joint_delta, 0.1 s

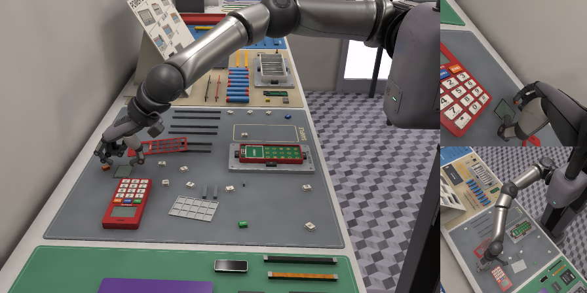R joints 99 -2 58 52 83 50 -115, 659 70 20, 0 0 -100, 100 -1 0, 20, tips 14 16 90, 14 62 92, 5 36 62, -8 34 55. Torso joints 726. Base. Camera 417 764 473, 5 -86 -50, -100 -6 -1

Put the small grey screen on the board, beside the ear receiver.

R484490495483495492502501t500500500i499500500m500500500r500500500
